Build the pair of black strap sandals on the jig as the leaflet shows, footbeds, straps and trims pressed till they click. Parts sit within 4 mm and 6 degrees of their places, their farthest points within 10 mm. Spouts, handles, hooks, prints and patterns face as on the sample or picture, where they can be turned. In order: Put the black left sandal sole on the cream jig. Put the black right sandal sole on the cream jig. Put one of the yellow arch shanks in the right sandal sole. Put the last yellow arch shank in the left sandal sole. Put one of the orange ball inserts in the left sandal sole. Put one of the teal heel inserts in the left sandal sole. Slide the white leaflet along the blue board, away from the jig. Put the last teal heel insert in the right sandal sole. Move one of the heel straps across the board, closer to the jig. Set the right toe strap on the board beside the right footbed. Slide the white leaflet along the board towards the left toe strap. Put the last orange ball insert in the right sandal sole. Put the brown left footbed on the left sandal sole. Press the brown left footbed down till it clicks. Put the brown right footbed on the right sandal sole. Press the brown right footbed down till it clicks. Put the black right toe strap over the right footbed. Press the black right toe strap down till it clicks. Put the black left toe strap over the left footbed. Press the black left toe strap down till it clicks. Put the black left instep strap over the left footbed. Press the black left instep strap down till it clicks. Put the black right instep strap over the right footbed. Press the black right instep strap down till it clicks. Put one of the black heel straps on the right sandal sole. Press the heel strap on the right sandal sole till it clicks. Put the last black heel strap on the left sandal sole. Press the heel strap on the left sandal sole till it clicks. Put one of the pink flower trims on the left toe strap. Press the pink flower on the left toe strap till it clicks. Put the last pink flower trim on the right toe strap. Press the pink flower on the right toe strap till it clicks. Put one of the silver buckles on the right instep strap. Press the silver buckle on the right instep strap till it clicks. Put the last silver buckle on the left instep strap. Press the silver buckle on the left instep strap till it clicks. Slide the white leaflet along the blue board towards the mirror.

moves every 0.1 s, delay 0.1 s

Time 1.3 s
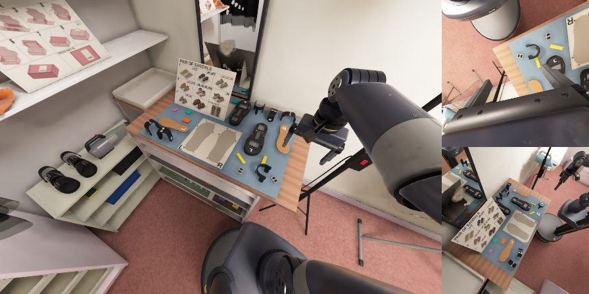C553 R566600319500600500418500557110e549524238

hold
R500500499 B500505503
B501517510
B502533519
R498500502 B502546526
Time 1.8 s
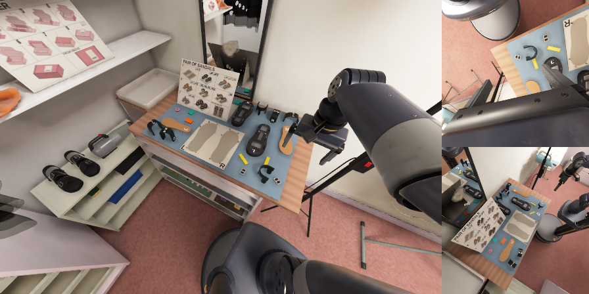C553 R566600319499600500418499557110e548524238

B502553530
B502552530
B502543525
B501530517
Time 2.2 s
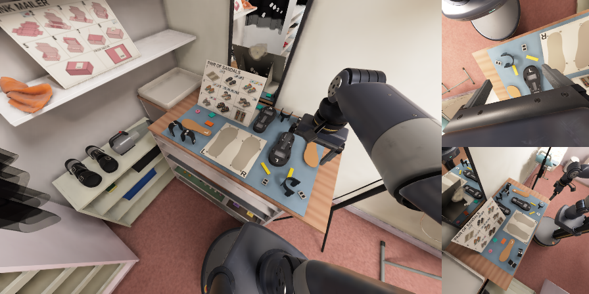C553 R566600318500600500418500557110e550524237

B500514508
hold
hold
hold
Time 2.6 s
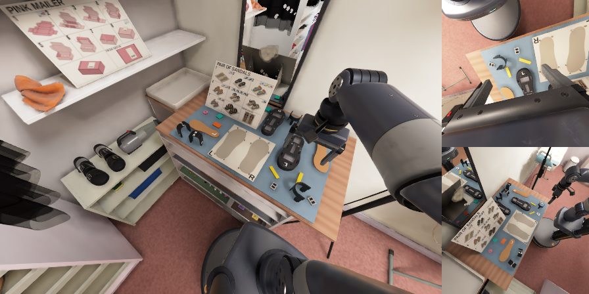C553 R566600318500600500418500557110e549524238

hold
hold
hold
R507502508500500500480
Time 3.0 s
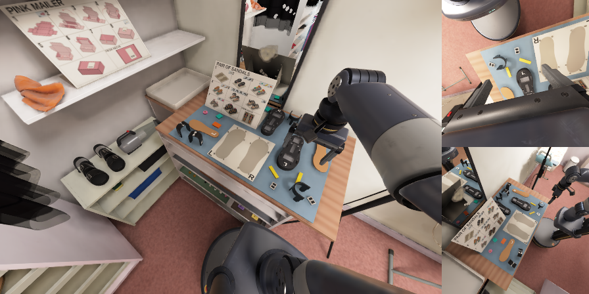C553 R566600319500600500418500557110e549524238

R513507519
R520519530
R525531537500499500500
R528538540
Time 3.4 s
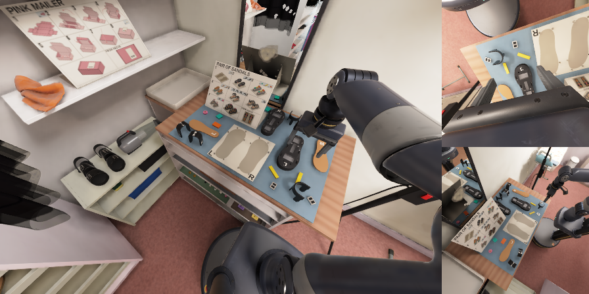C553 R574608331500600500417500556090e553526252

R528541540
R527542540
R527543539501499500500
R526543538
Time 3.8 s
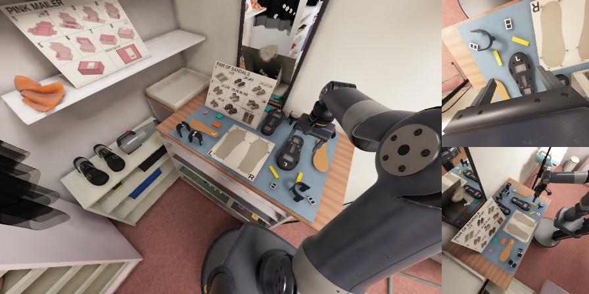C553 R585626348499600499417500556090e562534275

R526543538
R525545538
R525546537501499499500
R524546534
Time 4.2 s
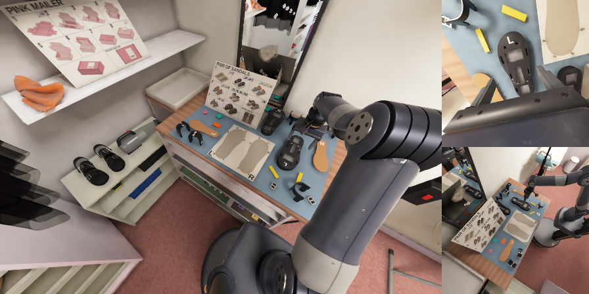C553 R596646365499600499417500555090e570549294

R521543530
R515536522
R509526513
R504513505
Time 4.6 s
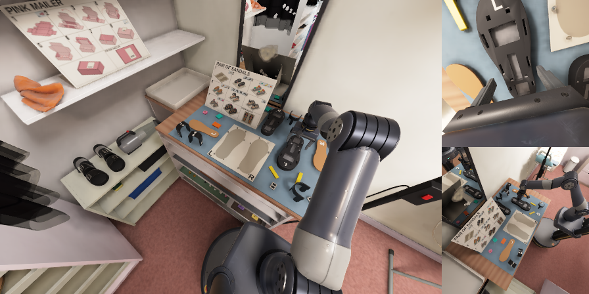C553 R602662374500600500416500555090e576564305

hold
R501499500500500500500
hold
R500499499
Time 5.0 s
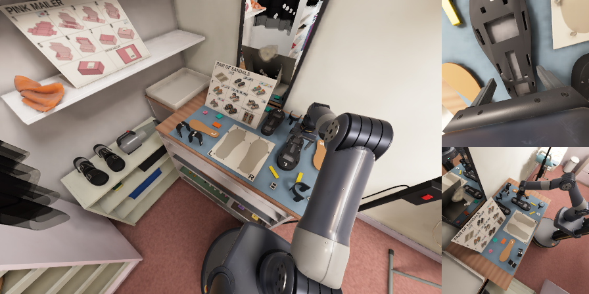C553 R603663375500600500416500555090e576565305

hold
hold
R500498498
hold
hold
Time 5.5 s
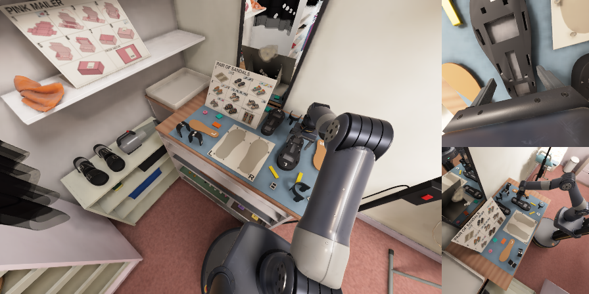C553 R603662375500600500416500555090e576564305

hold
R500511499
R500523500501499500500
R500524499
